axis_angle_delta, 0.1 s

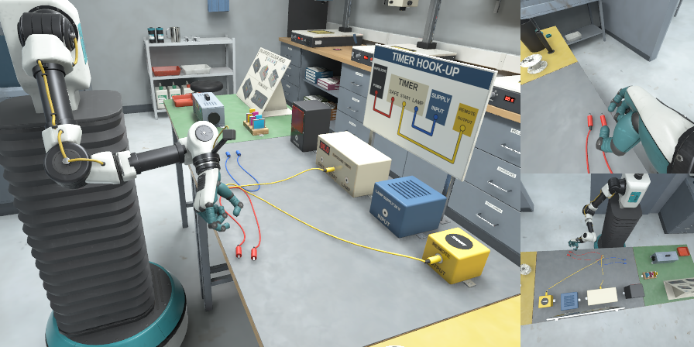R 365 -570 75, 52 -37 -77, -72 -67 -17, 17, tips 17 24 106, 17 69 107, 7 43 74, -10 41 66, -21 39 59. Base. Camera 180 -1240 567, 31 83 -46, 94 -34 1

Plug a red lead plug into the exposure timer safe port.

position: 0.2 0.7 -2.2; rotation: -0.13 0.24 -0.96 7.9; gripper: 1.7; thumb: 0.0 -0.1 0.0; index: 0.0 0.0 0.0; middle: 0.0 0.0 0.0; ring: 0.0 0.0 0.0; little: 0.0 0.0 0.0
base: 0.0 0.0 0.0
